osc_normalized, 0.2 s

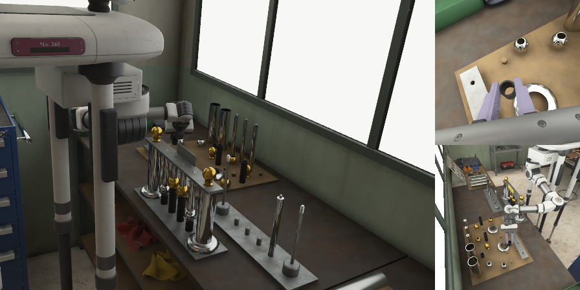R 681 396 926, 29 64 -71, 92 -40 0, 23. Base. Camera -276 -1025 1563, 60 71 -36, 78 -61 9

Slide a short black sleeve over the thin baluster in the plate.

[0.062, -0.270, 0.081, -0.023, 0.010, -0.100, 1.00, 0.000, 0.000, 0.000]
